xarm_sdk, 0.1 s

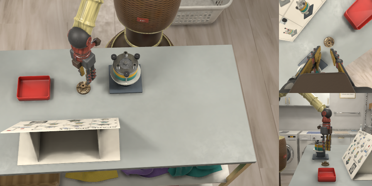R 657 -188 128, -1 1 -100, -50 -87 -1, 36. Base. Camera 1419 79 1522, -46 -2 -89, -14 99 5
arm.set_servo_cartesian([656.7, -188.2, 128.0, -179.6, 0.6, -30.1])
arm.set_gripper_position(232)
base.move(0.0, 0.0, 0.0)

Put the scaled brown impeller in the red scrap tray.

arm.set_servo_cartesian([659.4, -209.6, 87.3, -179.9, -0.2, -12.9])
base.move(0.0, -0.1, 0.0)
